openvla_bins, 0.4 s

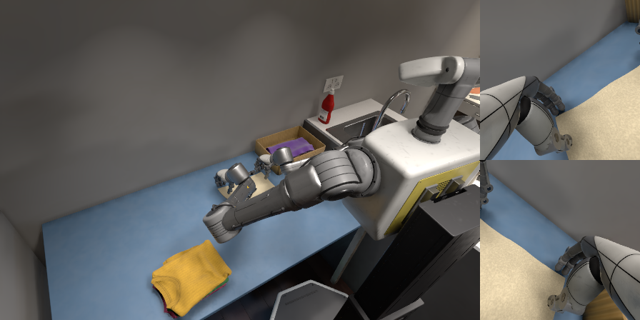R 116 71 1519, -7 73 67, -55 -60 59, 46, tips 13 19 134, 25 82 136, 6 82 135, -11 83 131. L -69 137 1427, -7 74 67, 55 59 -59, 46, tips 14 -20 134, 25 -83 136, 6 -82 135, -12 -83 131. Base. Camera 1081, 5 -75 -66

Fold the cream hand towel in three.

127 136 137 128 128 128 115 128 128 128 128 128 128 128 128 128 128 128 128 127 137 137 129 128 128 114 128 128 128 128 128 128 128 128 128 128 128 128 128 128 128
